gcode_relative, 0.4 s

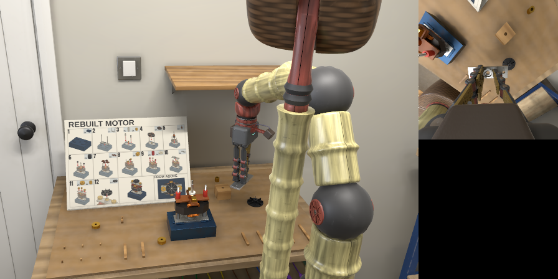R 551 -88 157, 0 -1 -100, 57 -82 1, 24. Base. Camera -439 520 766, 83 -40 -39, -42 -91 5

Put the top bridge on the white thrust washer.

G91 G1 X-2.4 Y98.6 Z57.2 A-0.1 B0.1 C-25.5 S14.4
